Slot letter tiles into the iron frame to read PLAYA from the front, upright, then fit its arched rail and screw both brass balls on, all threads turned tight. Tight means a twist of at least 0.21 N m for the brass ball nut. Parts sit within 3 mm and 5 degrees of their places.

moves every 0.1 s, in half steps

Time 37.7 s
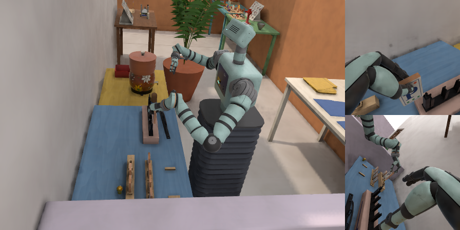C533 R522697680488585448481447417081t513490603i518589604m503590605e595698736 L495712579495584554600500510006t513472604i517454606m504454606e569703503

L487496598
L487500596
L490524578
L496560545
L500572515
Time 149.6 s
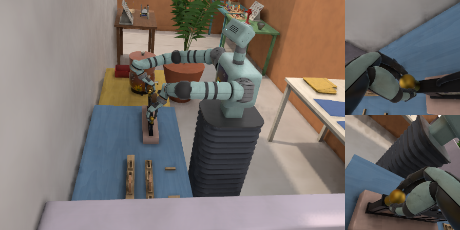C533 R485733668500600500591500460024t511520605i518557606m504555605e528677702 L493733588500600500581500559025t513480605i517442605m503445606e532655539

R502496499500592500500t503522493 L502498499500590500500t501482495i500511497m501505497
R502496499500596500500 L502498499502594499500t501481494i500511496m500506497e523508419
R502496501499596502500 L502498499502596499500t502481494i499512496m500507497
R502496501499596502500t504521494 L502496499502596501500
R504496501498596501500 L502496499502596501500e520482460
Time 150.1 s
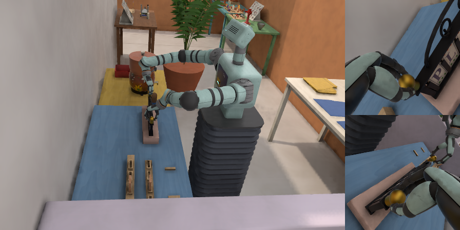C533 R485733668500600501525501403022t511521604i519556606m503555605e542681719 L493733588500600499596499473022t513479604i518442605m503444605e539657519

R504496501498596501500 L504498499501596498500
R504496499498588501500t505522494 L506498500502588499500e496432520
R504496499498570501500e525488522 L502496499502570499500e491444531
R504496499498556501500 L501496498502552501500
R504496499500550500500 L502496501502546501500e509570467
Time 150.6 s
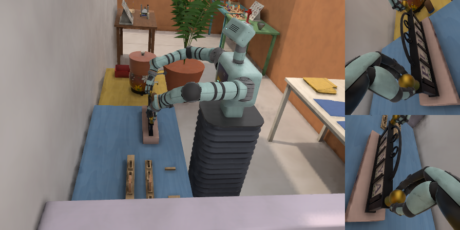C533 R485733669500600500452500412022t511521605i519556606m503555605e553677730 L493733588500600499553499415022t513478604i517442605m503444605e539647519

R505496497500558500500 L502496499500558500500
R505498497500576500500 L503496497500578500500
R504498499500590500500 L502496499502592501500
R507496498500594500500t506521493 L504496499502596499500
R505496497502596501500 L504496499500596500500
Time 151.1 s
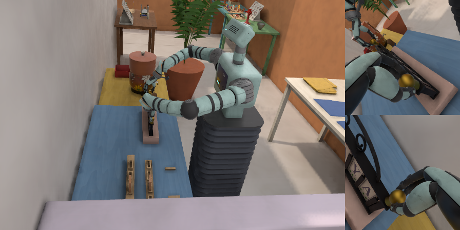C533 R485733669501600500406501467022t511521605i519557606m503555605e555677732 L493733588500600500480500402022t513478604i517442605m503444605e539669521

R505496497502596501500 L504496501500596500500e478540593
R505496497501596502500 L504494499500594500500e483544605
R504496495502594501500 L504494499499592502500e487530613
R504496495502580501500 L504496499498580501500e492512608
R504496495502558501500 L504496499496556501500
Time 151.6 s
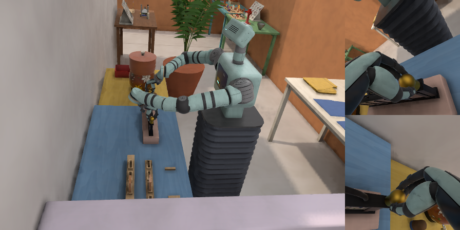C533 R485733669500600499414501551022t512521604i518557606m503555605e546686721 L493733589501600502412501452022t514478604i517442605m503445605e534678547

R504494495502534501500 L505494497498534501500t500482495
R504494495502514499500 L505494497498516501500
hold
hold
R503496497500500500500
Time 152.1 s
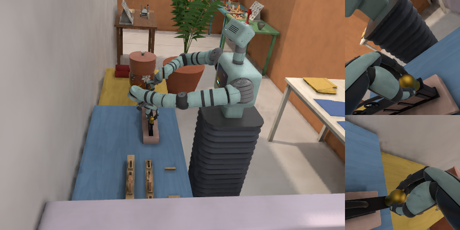C533 R485733669500600500423500564022t512521604i518557606m503555605e543687717 L493733589500600500406500466023t514479604i517442605m503445605e534677553

hold
hold
L505494497
Lt499482494m501506498
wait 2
R503496497500496500500t503512497i499490497m500497499 L505494497500496500500t500490498i500507499m500504499
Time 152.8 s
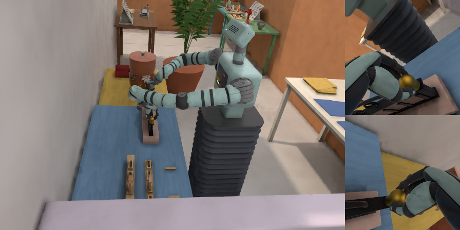C533 R485733669500600500423500564022t512521604i518557606m503555605e543687717 L493733589500600500406500466023t513479604i517442605m503444605e534677553

R503496497500490500500t500501500i500499500m500499500 L505494497500488500500t500499500i500501500m500501500
R503496497500468500500t500499500i500501500m500501500 L505494497500468500500t501501500i500499500m500499500
R503496497500444500500t500499500i500501500m500502500 L503496497500446500500t501501500i500498500m500498500
R503498497500426500500t500498500i500502500m500502500 L503496497502424501500t501501500i500498500
R503498497500412500500t500498500i500502500m500502500 L505498497502410501500t501502500i500497500m500497500
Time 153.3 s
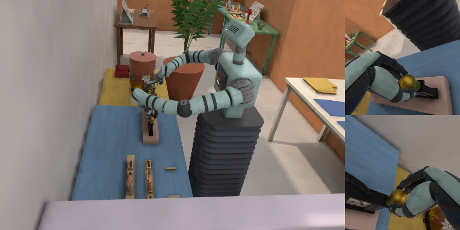C533 R485733668501600500402501520028t512518605i518560606m503558606e549685724 L493733589500600499433500425028t513482605i518440605m503442605e536680539

R503496497500404500500t500495499i500506499m500506499 L504498495502404501500t501503500
R502496499498402499500t501498500i500503499m501505499 L503498497502402501500i499500500
R502496501498404499500 L502498499502404501500t500501500i500501500m500497500
R501496502498404499500m501501500 L502498499502404501500i500501500
R499496502498404499500t500501500i499499500 L503498497502404501500i500499500
